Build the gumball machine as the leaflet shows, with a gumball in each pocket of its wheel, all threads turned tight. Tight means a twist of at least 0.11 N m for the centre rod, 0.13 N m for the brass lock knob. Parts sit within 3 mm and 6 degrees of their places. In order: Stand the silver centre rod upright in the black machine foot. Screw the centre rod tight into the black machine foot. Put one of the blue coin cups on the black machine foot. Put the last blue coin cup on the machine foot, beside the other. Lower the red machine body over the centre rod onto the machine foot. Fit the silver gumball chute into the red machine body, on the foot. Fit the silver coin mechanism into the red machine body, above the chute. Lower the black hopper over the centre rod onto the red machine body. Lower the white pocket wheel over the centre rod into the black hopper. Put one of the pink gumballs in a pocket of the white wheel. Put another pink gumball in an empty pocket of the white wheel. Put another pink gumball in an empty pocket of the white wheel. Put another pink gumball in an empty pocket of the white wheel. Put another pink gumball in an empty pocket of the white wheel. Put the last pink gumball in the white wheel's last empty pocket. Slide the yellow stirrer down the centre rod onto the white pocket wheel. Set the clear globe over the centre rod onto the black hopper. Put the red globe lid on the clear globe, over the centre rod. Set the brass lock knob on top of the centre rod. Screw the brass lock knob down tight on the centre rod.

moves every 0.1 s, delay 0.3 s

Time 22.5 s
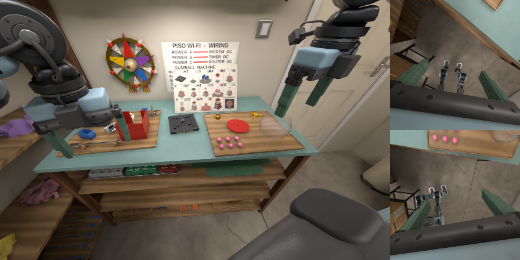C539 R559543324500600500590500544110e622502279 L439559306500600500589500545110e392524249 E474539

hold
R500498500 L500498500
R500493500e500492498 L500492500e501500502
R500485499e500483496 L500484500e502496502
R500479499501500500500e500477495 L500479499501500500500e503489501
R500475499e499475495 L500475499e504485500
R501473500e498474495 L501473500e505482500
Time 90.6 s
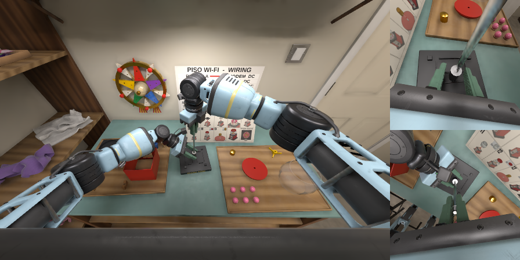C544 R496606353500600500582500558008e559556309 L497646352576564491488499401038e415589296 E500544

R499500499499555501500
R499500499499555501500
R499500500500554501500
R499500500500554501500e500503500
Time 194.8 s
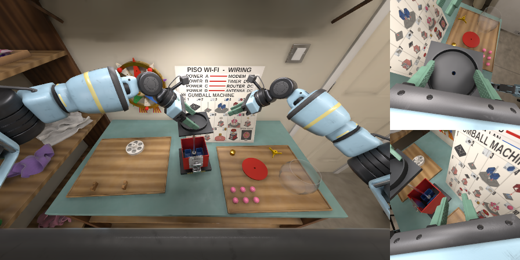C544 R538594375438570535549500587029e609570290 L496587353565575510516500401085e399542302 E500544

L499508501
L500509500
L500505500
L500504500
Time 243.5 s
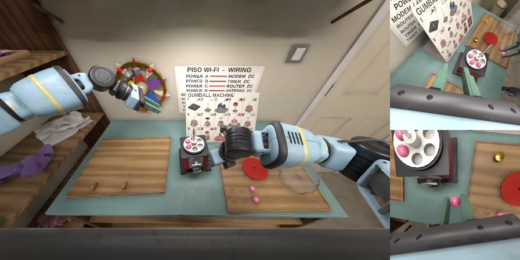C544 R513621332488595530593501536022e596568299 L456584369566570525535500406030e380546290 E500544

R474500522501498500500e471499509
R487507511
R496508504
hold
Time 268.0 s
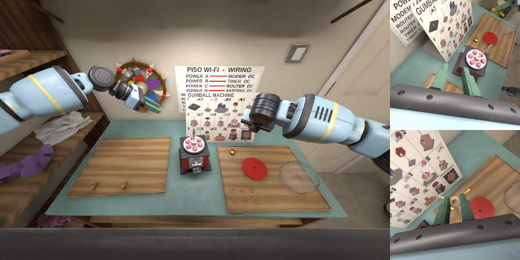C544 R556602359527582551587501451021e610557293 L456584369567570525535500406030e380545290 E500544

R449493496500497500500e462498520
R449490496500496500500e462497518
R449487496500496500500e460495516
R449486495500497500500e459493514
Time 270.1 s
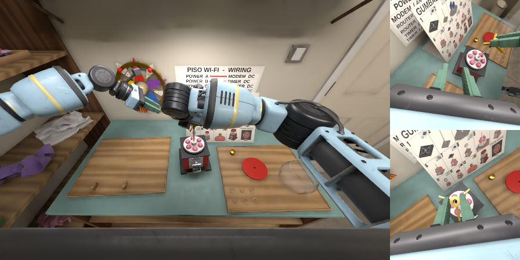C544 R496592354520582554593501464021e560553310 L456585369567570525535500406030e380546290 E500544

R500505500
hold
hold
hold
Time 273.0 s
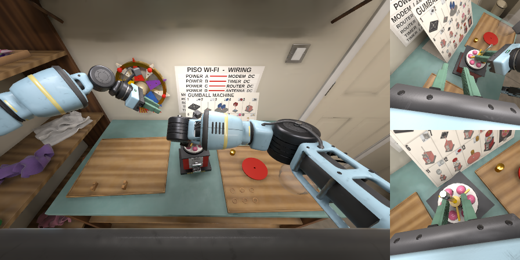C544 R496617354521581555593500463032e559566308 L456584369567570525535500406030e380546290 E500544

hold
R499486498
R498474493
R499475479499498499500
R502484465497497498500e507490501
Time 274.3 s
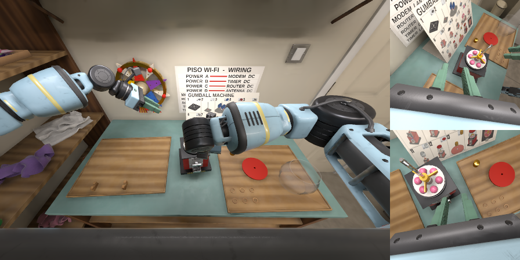C544 R514607329519588543598486487029e581549307 L456585369567570525535500406030e380546290 E500544

R551502482487485496500e551496473
R551503484487485496500e550497469
R551504486488485497500e547497465
R552507488488485498500e545499460
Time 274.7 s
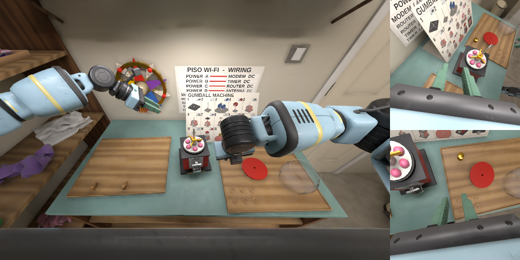C544 R536608320517594530597479512026e603547298 L456585369567570525535500406030e380546290 E500544

R552508491488485499500e542501457
R553508493489484500500e537501456
R553510494489484500500e531502458
R553508495489484500500
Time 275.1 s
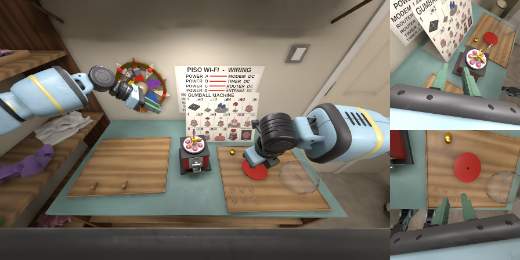C544 R559610316514598517590480538026e623547281 L456584369567570525535500406030e380546290 E500544

R553507495489484500500
R553509494488484500500
R552508495489484499500
R548507495490485499500
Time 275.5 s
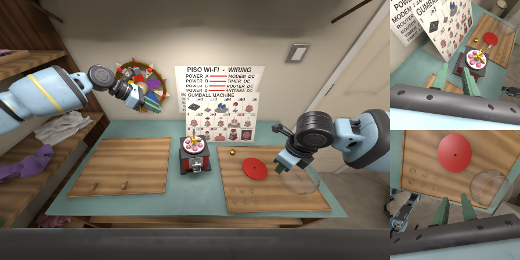C544 R583614313512599503579489561026e635547262 L456584369567570525535500406030e380545290 E500544

R536506496493489500500
R523504498496493500500
R511501499498497499500
R503500500499499499500
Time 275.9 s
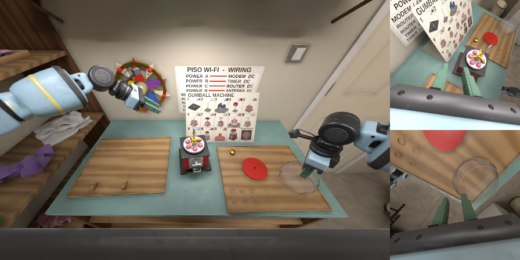C544 R604617310512599490563500577026e639549253 L456584369567570525535500406030e380546290 E500544

hold
hold
R500506500
R500512499
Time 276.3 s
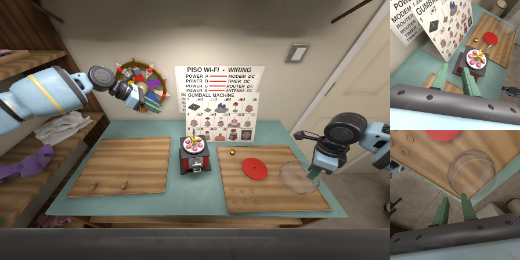C544 R606618310513599489562501579026e639549252 L456584369567570525535500406030e380546290 E500544

R499521499500501500500
R498527499e498503505
R499527499
R500522500
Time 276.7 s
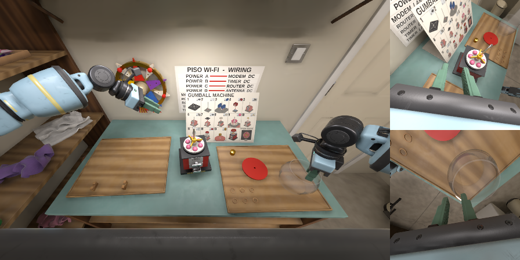C544 R606623310513599489562500578026e639550253 L456584369567570525535500406030e380546290 E500544

R500516500
R500509500
R500504500
hold
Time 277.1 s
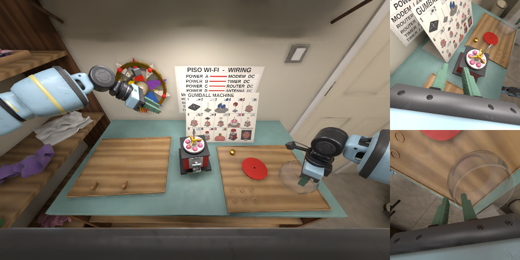C544 R606633310513599489562500578026e638552255 L456585369567570525535500406030e380546290 E500544

hold
R500500500500501500474
hold
R500500500500500500500
hold
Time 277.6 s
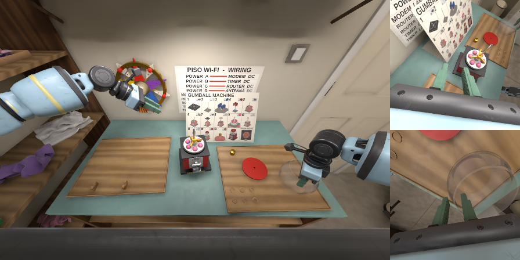C544 R606634310513599489563500578023e638552255 L456585369567570525535500406030e380546290 E500544

R500500500
hold
hold
hold
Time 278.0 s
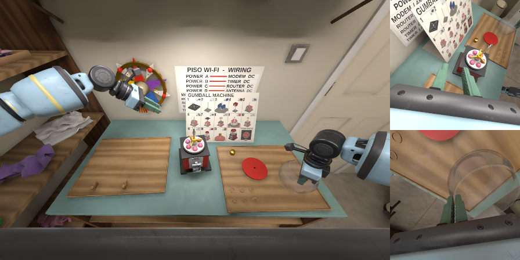C544 R606634310513599489563500578004e638552255 L456585369567570525535500406030e380546290 E500544

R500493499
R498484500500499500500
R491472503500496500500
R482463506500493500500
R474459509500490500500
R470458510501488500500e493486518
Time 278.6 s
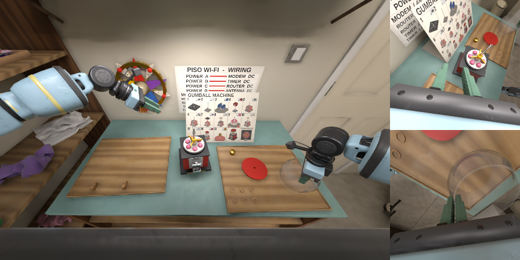C544 R603625311513599489560501580004e638551255 L456585369567570525535500406030e380546290 E500544

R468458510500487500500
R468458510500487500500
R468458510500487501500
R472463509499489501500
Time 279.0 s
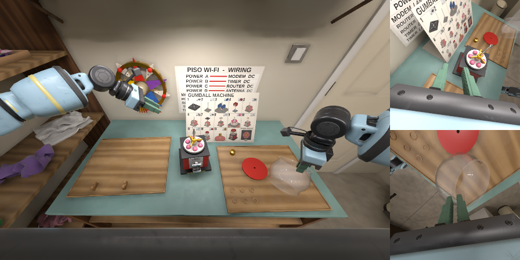C544 R592609314514599492546500589005e635545262 L456585369567570525535500406030e380546290 E500544

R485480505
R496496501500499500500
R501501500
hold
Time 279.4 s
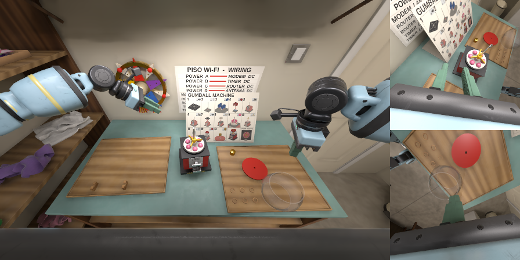C544 R580594318514599493533502594000e631540270 L456585369567570525535500406030e380546290 E500544

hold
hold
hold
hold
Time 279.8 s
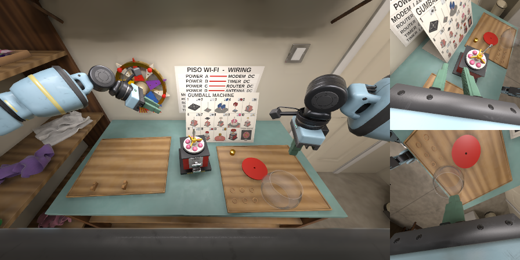C544 R580595318514599494533501594000e631540270 L456584369567570525535500406030e380546290 E500544

R505512502501497502510
R511525505501494505520
R517537507502492507500
R519543508503491508509
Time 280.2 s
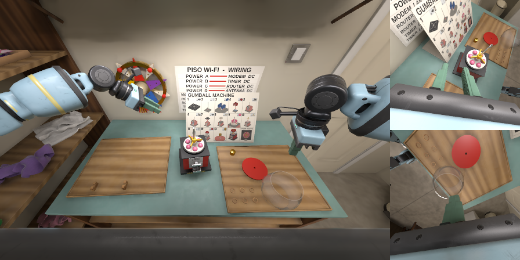C544 R581596318513599495531501595000e631541269 L456584369567570525535500406030e380546290 E500544

R517540507503491507500
R512530505503493506500
R507516503502496503500
hold
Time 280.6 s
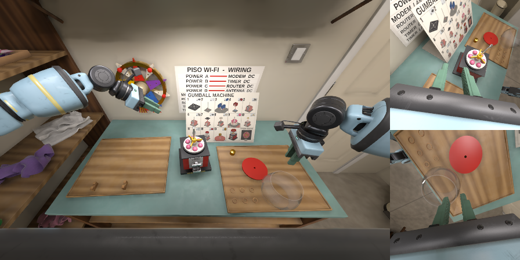C544 R589614321503600498519501598023e635548263 L456584369567570525535500406030e380546290 E500544

hold
hold
R499505499
R499512499
R498521498500501501500
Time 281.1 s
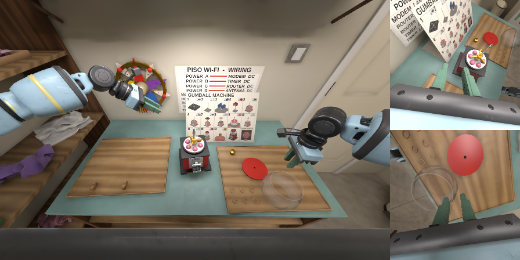C544 R591618322500600500515500599023e636549261 L456584369567570525535500406030e380546290 E500544

R498527497e498505503
R499528497
R499523499500500500500
R499517499
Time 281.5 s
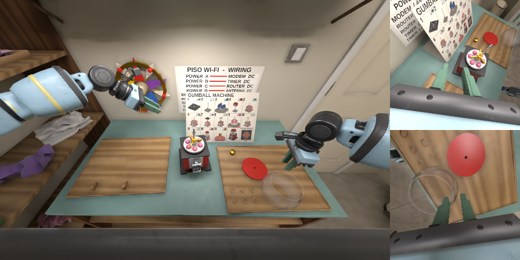C544 R590624321500600500516500599023e636552261 L456584369567570525535500406030e380546290 E500544

R500510500
R500505500
hold
R500500500
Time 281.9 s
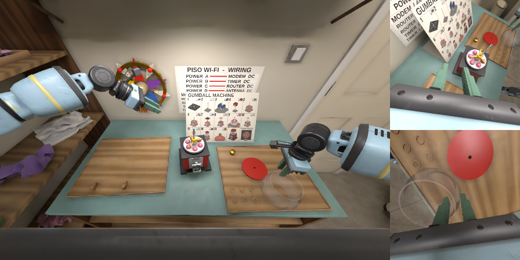C544 R590634320500600500516500599023e635554263 L456585369567570525535500406030e380546290 E500544

R500500500500500500476
hold
hold
hold
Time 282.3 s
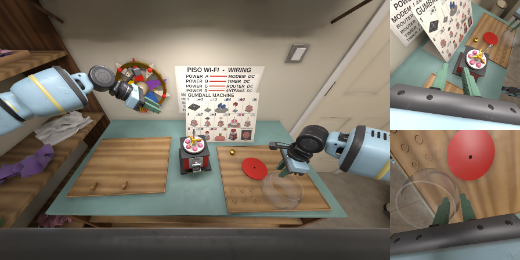C544 R590634320500600500516500599021e635554263 L456585369567570525535500406030e380546290 E500544

hold
hold
R500492500
R499483500500501500500
R492471503500504500500
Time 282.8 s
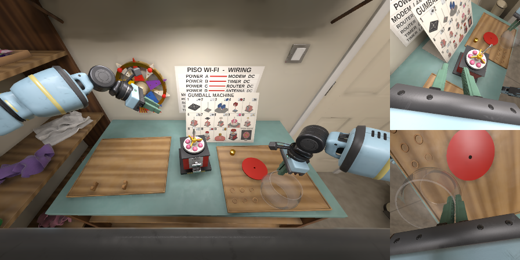C544 R590634321500600500516500599005e635554263 L456585369567570525535500406030e380546290 E500544

R484462506499507500500
R478456509499509500500
R474455511500511500500e490484519
R472454512500512499500e487482523
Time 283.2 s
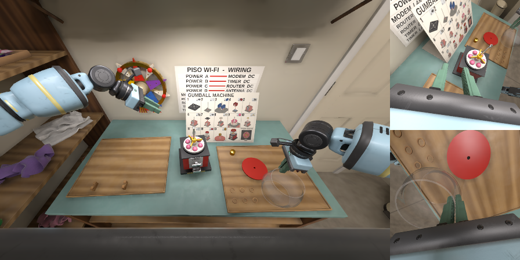C544 R586623322500600500522500598005e634551264 L456584369567570525535500406030e380546290 E500544

R472454512500512499500e485482524
R472454512500512500500e484482523
R473454512500513500500e482481522
R473454512500513500500e480480522
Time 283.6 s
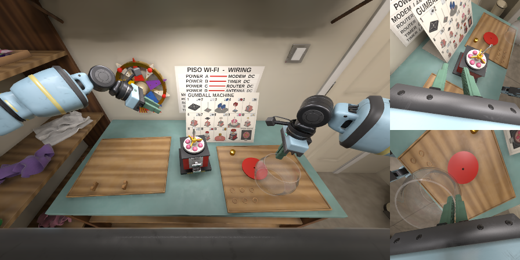C544 R576605326500600501537499593005e629544273 L456585369567570525535500406030e380546290 E500544

R472454512500512500500e478478521
R472455511500512500500e476478521
R472455512500512500500e474477519
R470462513500513501500e472479519
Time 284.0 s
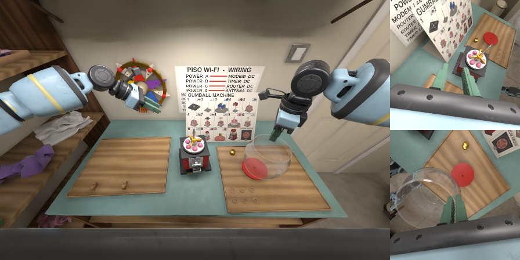C544 R564585332501600501554499584005e620535283 L456584369567570525535500406030e380546290 E500544

R467467514500515501500
R464480516500516500500
R461488518501517500500
R458496519501518500500
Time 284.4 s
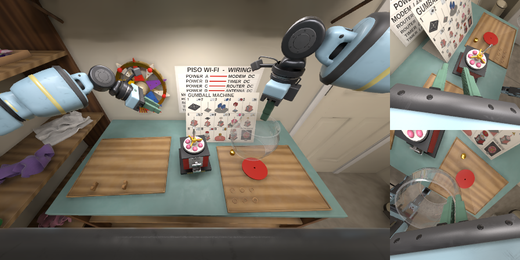C544 R551567338500600501570499572005e608526291 L456584369567570525535500406030e380546290 E500544

R457499519501519501500e459492517
R457500519501519501500e458493515
R458500519501519501500e456495514
R459508518500518501500e457502513
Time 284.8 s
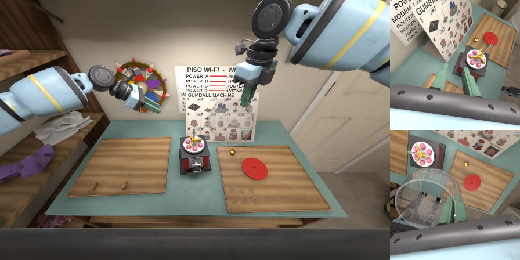C544 R533563345501600501586499551005e591522300 L456584369567570525535500406030e380546290 E500544

R463515517501516500500e461506510
R477529511501510500500e478513508
R490540506500505501500e495519506
R499546502e504522505
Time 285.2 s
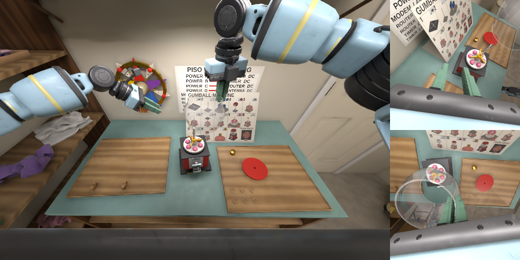C544 R515565353501600501597499524005e572522305 L456584369567570525535500406030e380545290 E500544

R501546501e506522504
R500544500
R500541500
R500529500
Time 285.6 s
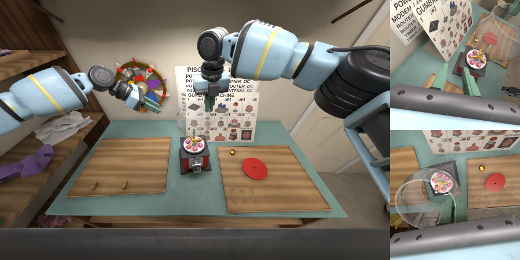C544 R510585356501600502599499517005e571531307 L456584369567570525535500406030e380546290 E500544

R501519500
R500508500
R500503500
hold
